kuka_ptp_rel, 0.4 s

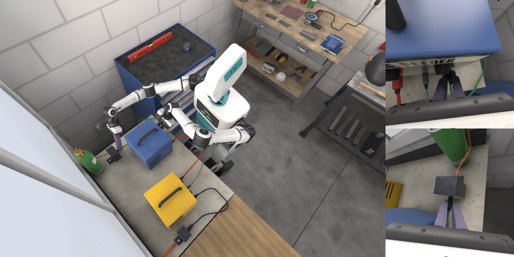R joints 79 32 -58 51 -89 81 -168, 676 -219 55, 26 49 -83, 10 -87 -48, 13. L joints 114 -14 -102 91 -93 67 -62, 401 -189 52, 40 -19 -90, 12 -96 26, 13. Torso joints 244. Base. Camera 682 466 1314, -33 -36 -87, -79 62 4

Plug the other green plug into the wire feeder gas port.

R: PTP_REL {A1 -1.30, A2 1.68, A3 0.33, A4 3.29, A5 -0.54, A6 -2.24, A7 1.80}
R: GRIP(28.5)
L: PTP_REL {A1 -0.14, A2 -0.73, A3 -0.05, A4 -0.80, A5 0.10, A6 0.16, A7 -0.16}
L: GRIP(0.1)
SET_base({forward -0.3, left 0.0, turn_left -0.02})
